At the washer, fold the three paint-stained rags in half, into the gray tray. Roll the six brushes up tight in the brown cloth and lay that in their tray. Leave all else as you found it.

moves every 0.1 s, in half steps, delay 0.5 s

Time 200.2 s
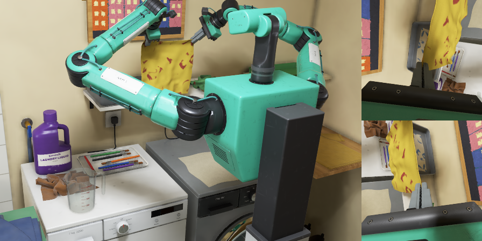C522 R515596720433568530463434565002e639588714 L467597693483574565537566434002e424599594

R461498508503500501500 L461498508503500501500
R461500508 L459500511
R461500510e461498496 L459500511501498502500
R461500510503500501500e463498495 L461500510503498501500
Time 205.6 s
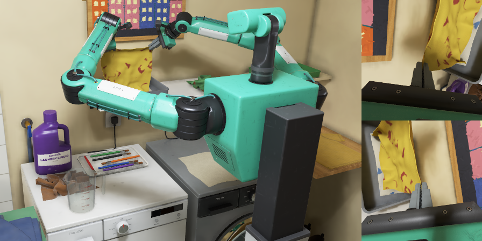C522 R469612743433563539466427559002e597595714 L421612716480567571534573441002e421613593

R493520517 L493520519
R493520517 L493520517503500501500
R492518520501500502500 L493518517
R493520517e480514498 L493520517
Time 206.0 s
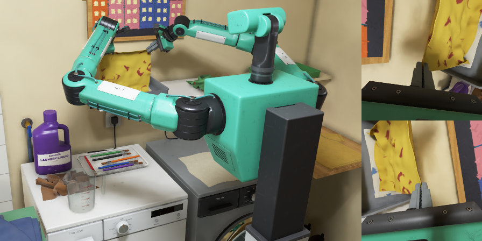C522 R466617747433562540467426559002e595597714 L418617720479567572534574441002e421614595

R493520519503500501500 L493520519501500502500
R493520519 L493520519503500501500
R493520519503500501500 L491518518
R493520517 L491518518503500501500
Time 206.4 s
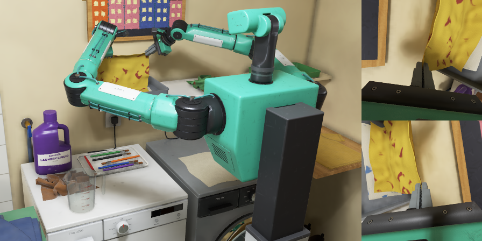C522 R464622752432561541467425558002e593601714 L416622724479566572533574442002e422617597

R493520517 L493520519
R493520519 L493520519
R493518519503500501500 L493518519
R493518517 L493518517503500501500
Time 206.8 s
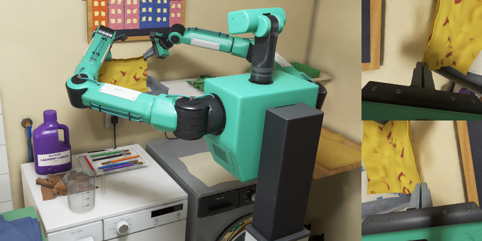C522 R462626756432561541467425557002e590604714 L414627728479565573533575443002e423619600

R494518514 L494518514
R495514512501502502500 L495514512
R498506507 L498506507
R503502503 L501500502501498502500
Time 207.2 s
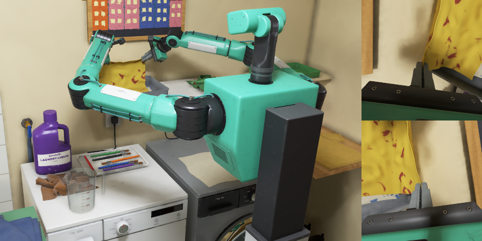C522 R459631760432560542468424557002e587607714 L411631733478564573533576443002e424621603

hold
L506496498
hold
hold
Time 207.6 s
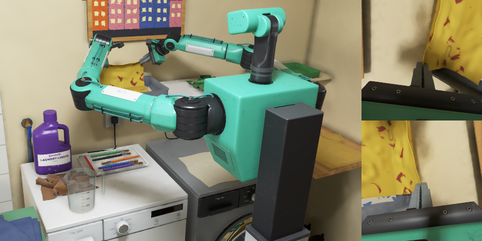C522 R457635764431559543469423556002e585610713 L409635736478564574532576444002e425623605

hold
hold
hold
R504500494500498500500e491506499 L505498496e504494505
R507502489497498499500e493498498 L506502492497500499500
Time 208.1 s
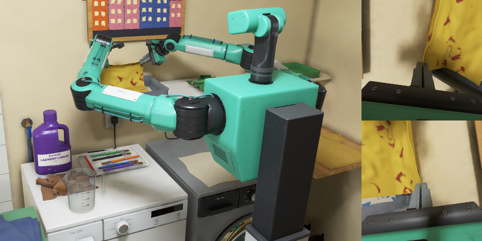C522 R457635764431559543469423556002e584611713 L409636736477563574532576444002e426623605

R511506482495500497500e496498499 L508504487494502496500
R514508477492500496500 L511510482492502496500
R515510474492500494500 L510510480492500496500
R514512472490498495500 L510514478490500495500
R516512472490498495500 L512512479490500495500
R516514472490500495500 L512512479490500495500
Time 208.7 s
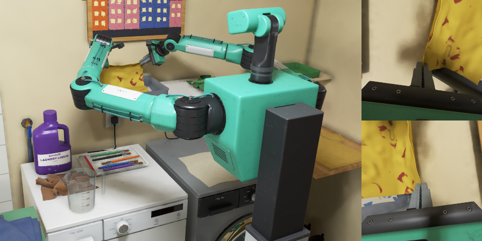C522 R457636763432560541468424557002e585610713 L409636735478565573533575443002e425622605

R515516474490500495500 L511516482490500495500
R513518475489500493500 L508518480489500493500
R514520477489500493500 L508520480489500493500
R512522477487500494500 L509520482487500494500
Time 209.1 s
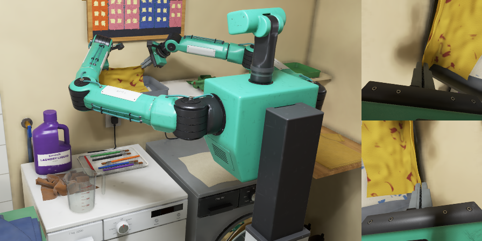C522 R459639758434565537465429561002e586610714 L411639731481570569535571438002e425623603

R512522477487500494500 L509522482487500494500
R512522477487500494500 L510520484487500494500
R514522479489500493500 L510522484487500494500
R512524479489500493500 L510522484488500495500
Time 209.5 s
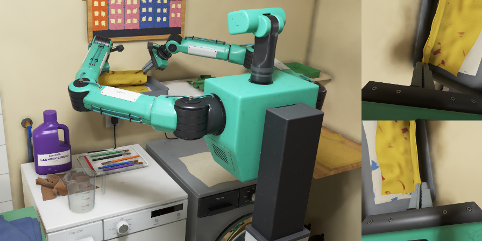C522 R462643752437571532462436566002e588611715 L412643728484575564538564434002e424623602

R511524482487500494500 L510526486487500494500
R510526484487500494500 L508526487487500494500
R510528486487500494500e491514497 L507526489487500494500
R510528486487498494500e486510496 L508526491487500494500
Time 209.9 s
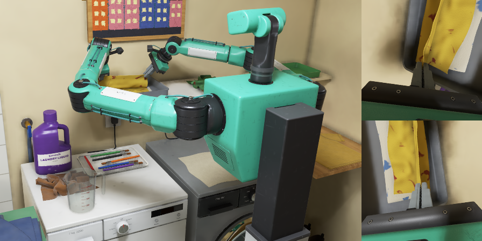C522 R464648748440576526459444572002e588613715 L414648724488581557541556428002e424624602

R510524486487498494500e488512495 L510526491489500493500e507502517
R511522488489500493500 L507524489490500495500
R510516491492500494500 L506514492492500496500
R506510492495500497500 L506512494492500496500
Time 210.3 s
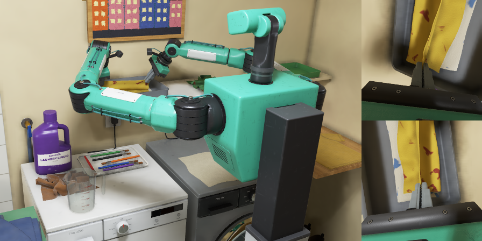C522 R465654745444581519456452576002e588615715 L415654721492587550543548424002e424625603

R505504496
hold
hold
hold
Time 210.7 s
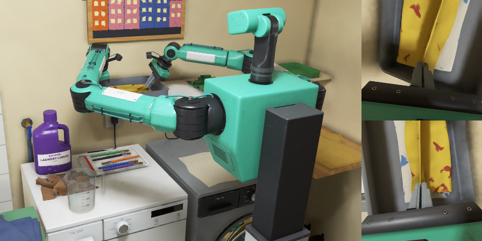C522 R466660742448585512454461579002e587617715 L416659720496590543545540420002e425626605

hold
hold
L503498501
L501498504
L500498506
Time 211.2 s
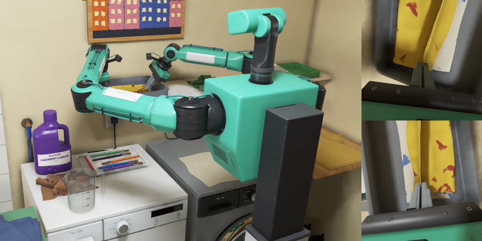C522 R467661742449585510454462580002e586618715 L416661719497591541546537419002e426626606

L499498509
L497500509
L497500509
L500498506
L501498504501500502500
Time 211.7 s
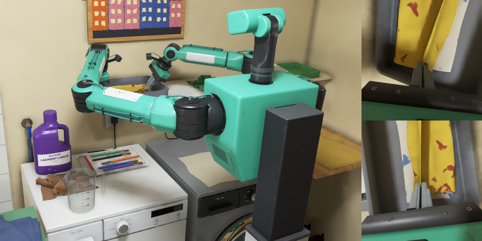C522 R467661742449585511454462580002e586618715 L415661720497591541546537419002e426626606

L503498501
hold
hold
L504498494
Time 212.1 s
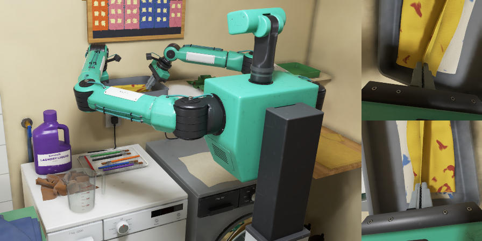C522 R467661742449585510454462580002e586618715 L414661723498591540546537419002e427626609

R506498498 L507496489
R505498496499502498500 L510496484
R505498496 L511496482
R505498496 L510498480500498500500
R505498496500500500510 L511498482500498500510
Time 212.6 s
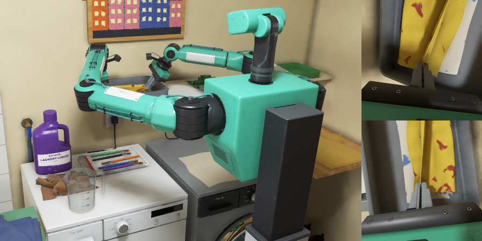C522 R467661742449585510454462580002e586618715 L414661723497591541546538419002e428626609

R506498498500500500508 L509498489500500500508
hold
hold
hold
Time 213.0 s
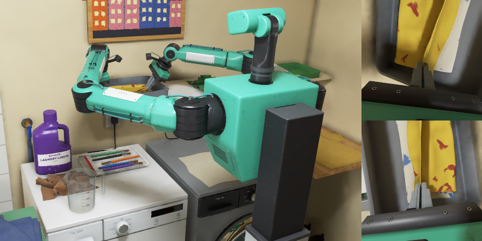C522 R467661741449586511454463581002e586618715 L415661720497591541546538419002e426626606

hold
R503498497500500500507 L504496499500500500507
hold
hold
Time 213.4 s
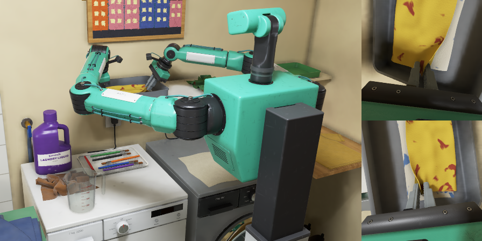C522 R467661741450586511454463581010e586618715 L416661718497591541546538420010e425627604

hold
R504498499501500502504 L503496497500500500504
R505494496 L504494494
R508490493 L508488491
R509482489503500501500 L511484488503500501500
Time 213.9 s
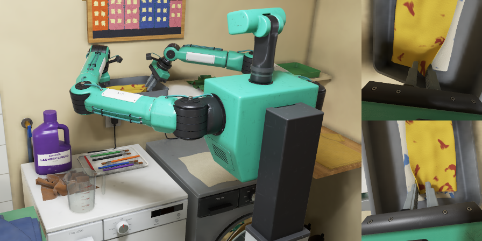C522 R467661741450586511454463581017e586618715 L416661718497591541546538420017e425627604

R512478486505500503503 L512478486505500503500
R513474483 L513474483505500503500
R515468482503500503503 L515468481503500503506
R518460484503500503500 L519460481503500503500
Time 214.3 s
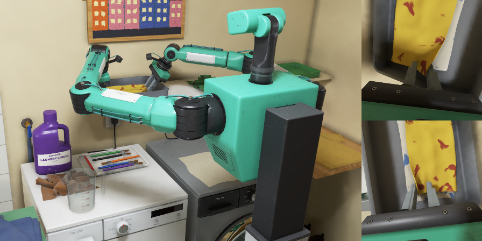C522 R467661741449585511454462580021e587618715 L416661718497591541546538420021e425627604

R520454483503500501504 L521452481503500503504e496480489
R522450483504502501500 L523450480503500503500e496478489
R522450483506502498508 L526450481503498503508e498478494
R524452484510506491500 L530450482500496506500
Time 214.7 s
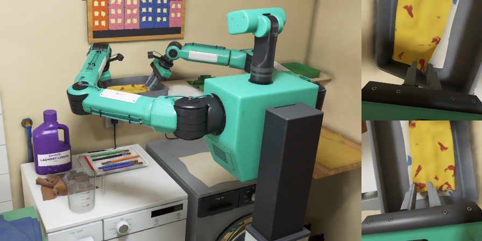C522 R469657739448585513455460580024e590615716 L418657715496590543546540421021e423626600

R525450488514510485509 L534448483499496509508
R525452488517514482500 L541452483499496511500
R526450490519514479508e477440476 L539448483500494513509
R527450487518514477500e474440473 L541448483498494513500
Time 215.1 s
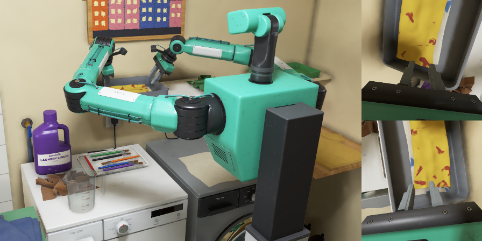C522 R472648735447583516456457579031e594610717 L422648711493589545545543422031e422622596

R528450489517514480504e479448473 L538450481498494513504
R524458490513512483500 L531460486499494511500
R519470494510508486500 L524472490500496506500
R510484497506504494500 L515484495
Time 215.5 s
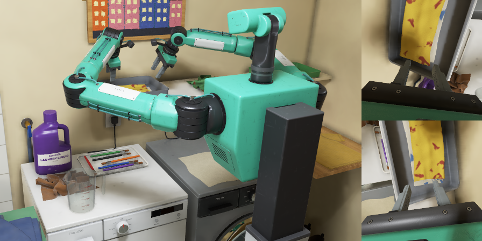C522 R477638733456586527457454578048e594600715 L428638708487588545544546423047e422617596

hold
R504498499
hold
L503498501501500502496
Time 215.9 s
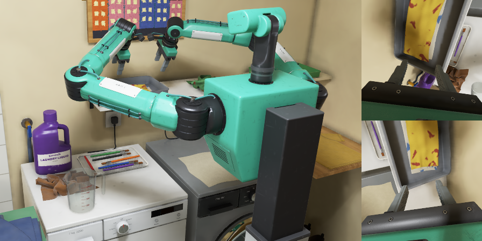C522 R482628730472587541457451576060e590588709 L435628704477587544543550425060e423611597

L497502505
L488510514503502501487
L475522527504502501500
L464532537506502500489
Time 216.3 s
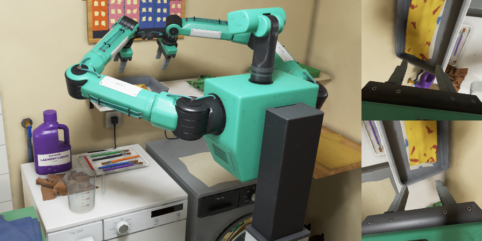C522 R482626730476587544457450575060e589586708 L437626704476587544543550425060e423610597

L458536545508502499500
L454538546508504499489e505520515
L454536546509504501500
L456536548511504501489
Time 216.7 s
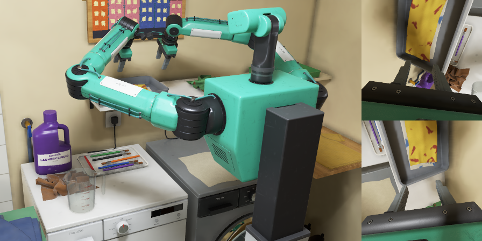C522 R483626730475587544457450575060e589586708 L435627706475586544543551425045e423611598

L456536548511502501500
L454536546509502501495
L460536544509504501500
L466536538
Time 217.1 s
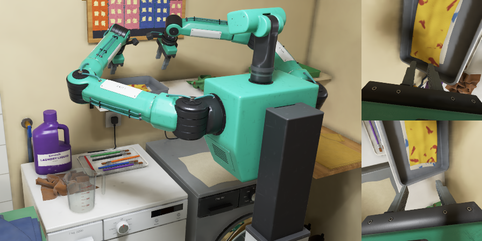C522 R482626730475587544457450575060e589586708 L426636715477584549542554427023e424615600

L476536529504500501500
L486534521504500501500
L492534513
L494532513501500502504
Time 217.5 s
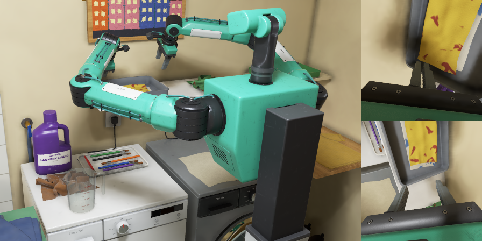C522 R482626730475587544457450575060e589587708 L415644725478581555540559430005e425620604

L495534512500500500504
L497530511e511510515
L498522507
L499512503
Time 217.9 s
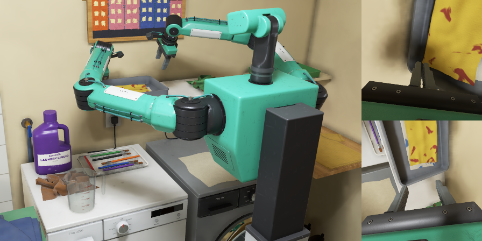C522 R482626730475587544457450575060e589587708 L409653732478579558539561431005e427625609

L502506499
hold
L504496499500500500503
L504496499500500500503
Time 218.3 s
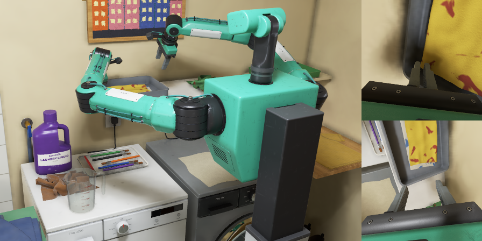C522 R482626730475587544457450575060e589586708 L407660735479579558539561431008e429628611

L504496499500500500496
hold
hold
hold
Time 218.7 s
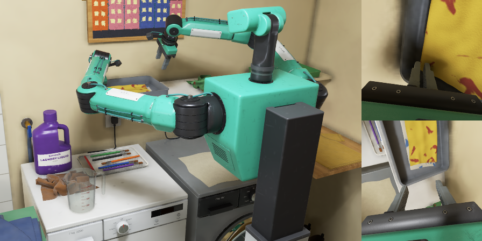C522 R482626730475587544457450575060e589586708 L406662735479578558539561431008e429629611

hold
L504498499
hold
hold
L504498499
L504500499
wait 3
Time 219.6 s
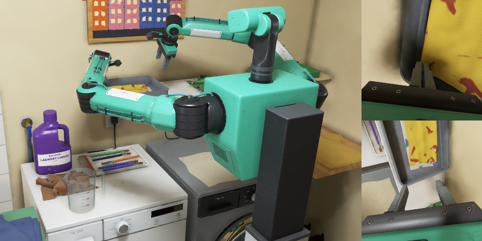C522 R482626730475587544457450575060e589586708 L406662736479579558539561431003e429629611

L504498499
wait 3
L505498496497500499500
L505498496493500498500
L504498499489498497500
L504498501486498496500
L504500499484498495500
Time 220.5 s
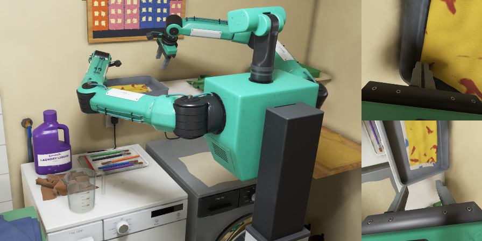C522 R482626730475587544457450575060e589586708 L406663736479579558539561431003e429629612

L505500496484498495500
L505498496488498495500
L505496496492498496500
L503496497495498497500
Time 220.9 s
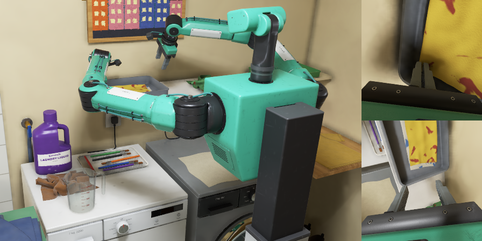C522 R482626730475587544457450575060e589586708 L406663735480582553541556428003e430628614

hold
hold
hold
L503500497
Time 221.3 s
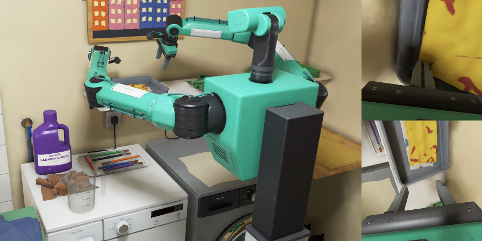C522 R482626730475587544457450575060e589586708 L407664735483588544544547423003e434626619

L503502497
hold
L504500499
L504502499
L504502499
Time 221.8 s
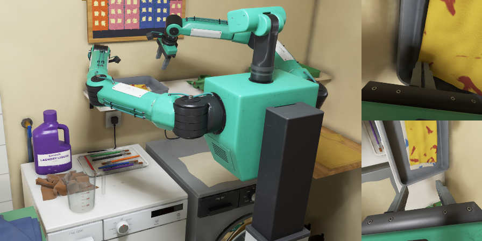C522 R482626730475587544457450575060e589586708 L407663735483589543544545423003e435625621

L503502497
L503502497
hold
L504498499
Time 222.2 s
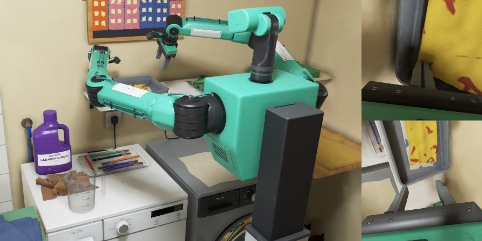C522 R482626730475587544457450575060e589586708 L407664735483589543545545423003e435625621

hold
hold
hold
hold
hold
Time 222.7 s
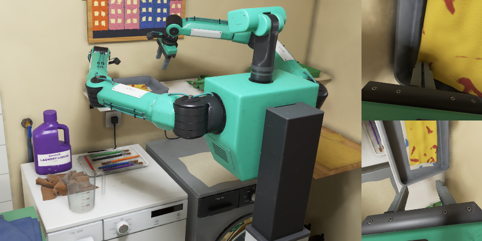C522 R482626730475587544457450575060e589586708 L407665735483589543544546423003e435626621

L502498499
L501498502
L501498502
L501498504
L499496504
L499496504
L501498504
L501498504
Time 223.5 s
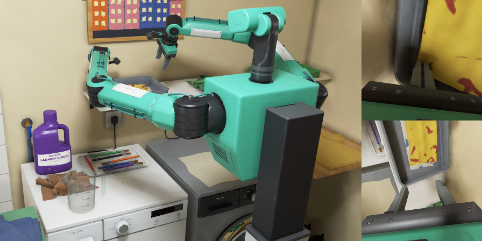C522 R482626730475587544457450575060e589586708 L406665736483589543545545423003e435626621

L501496502501502502500
L501498502
L501498502500500500500
L501498504
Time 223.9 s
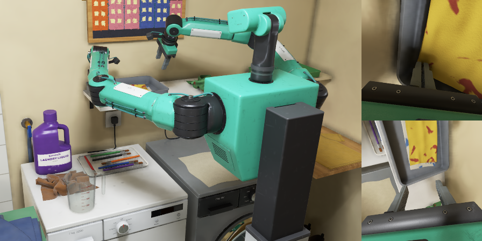C522 R482626730475587544457450575060e589586708 L405665737483589543545545423003e437626623

L501496504
hold
hold
hold
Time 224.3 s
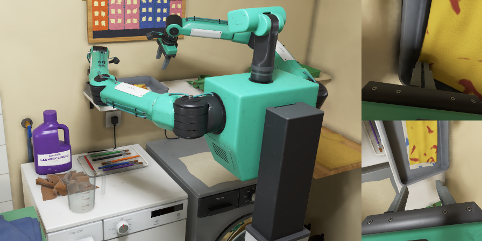C522 R482626730475587544457450575060e589586708 L405665738483589543544546423003e438626624

L503498497
hold
hold
L505490496
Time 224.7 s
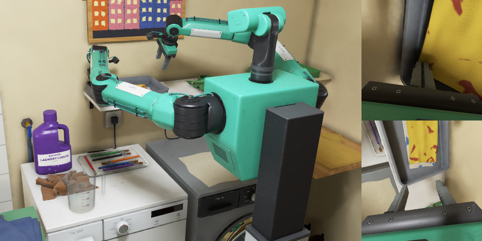C522 R482626730475587544457450575060e589586708 L404665739484589543544546423003e439625626

L505482496
L506470494
L511462490501500502506
L519456481
L527452472501498502509
L536450463
L545448456501500502510
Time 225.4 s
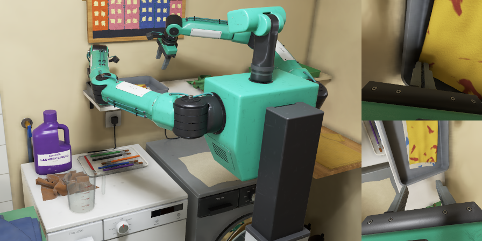C522 R482626730475587544457450575060e589586708 L405664739483589543544546423003e439625625

L548448453499500504500e477476467
L550446454499498504510
L550448454
L550450454501498502509
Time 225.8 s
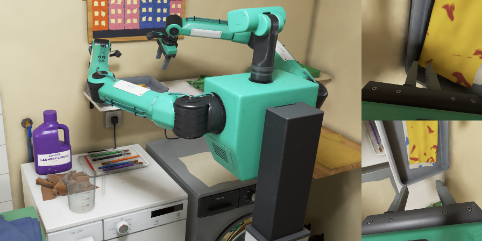C522 R482626730475587544457450575060e589586708 L408655736482588543544546423018e435622621

L549446455501498504500
L549448455499498504509
L547450456
L544454461501500502504
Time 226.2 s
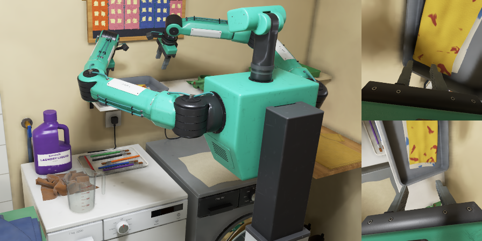C522 R482626730475587544457450575060e589585708 L417644726479588543543548424038e429617612

L533466471
L521478481
hold
hold
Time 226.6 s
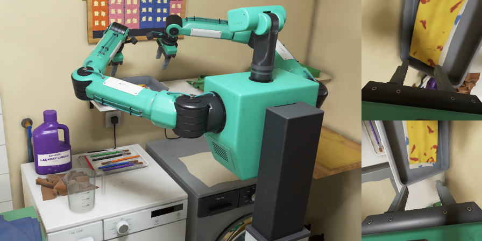C522 R482626730475587544457450575060e589585708 L426634717476587543543549425056e426614606

hold
hold
R513498502 L515498501501500502500e505496509
R525500507501500502503 L527500506501500502503e509494514
